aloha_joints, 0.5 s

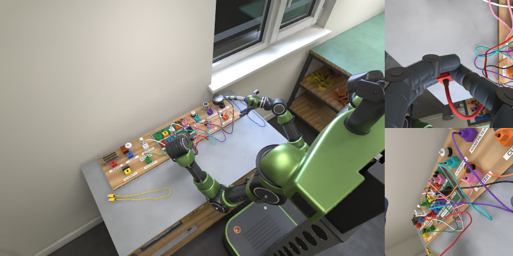R joints -7 -2 136 39 -50 144, 563 -68 1026, 68 37 -63, -45 -47 -76, 126, tips 0 -75 146, 12 74 146, -12 74 146. L joints 26 17 129 54 -110 173, 476 268 1002, 0 -40 -92, 90 -40 17, 0, tips 0 9 144, 12 2 142, -12 -16 148. Torso joints 537. Base. Camera -55 610 1995, 51 -33 -79, -56 -83 -2
[0.459, 0.301, 2.256, 0.938, -1.924, 3.016, 0.00, 0.000, 0.009, 0.144, 0.012, 0.002, 0.142, -0.012, -0.016, 0.148, -0.121, -0.033, 2.369, 0.678, -0.877, 2.516, 1.00, 0.000, -0.075, 0.146, 0.012, 0.074, 0.146, -0.012, 0.074, 0.146, 0.537, 0.000, 0.000, 0.000]

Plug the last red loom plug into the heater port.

[0.463, 0.299, 2.253, 0.944, -1.917, 3.014, 0.00, 0.000, -0.003, 0.139, 0.012, 0.005, 0.141, -0.012, 0.009, 0.136, -0.121, -0.033, 2.369, 0.678, -0.877, 2.516, 1.00, 0.000, -0.075, 0.145, 0.012, 0.074, 0.146, -0.012, 0.074, 0.146, 0.537, 0.000, 0.000, 0.000]
